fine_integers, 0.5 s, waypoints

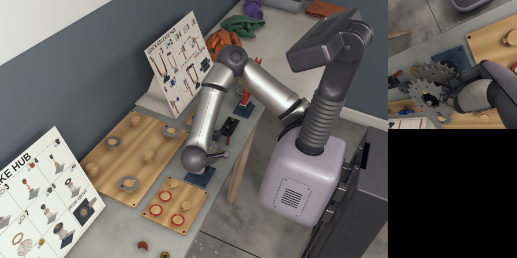R 339 -88 959, 26 -95 -17, -6 16 -99, 0, tips 13 35 104, 20 43 105, 5 43 105, -8 36 46. Base. Camera 70 747 1816, 26 -71 -66, -90 -43 10
33941,-8809,95935,-3171,22657,-19115,0,1286,3486,10401,1990,4303,10512,540,4299,10454,-833,3650,4643,0,0,0

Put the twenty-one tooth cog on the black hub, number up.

33954,-8854,95608,-3187,22836,-18908,0,1572,6496,8698,1579,2698,9715,386,2942,9611,-830,3605,4681,1,-6,0
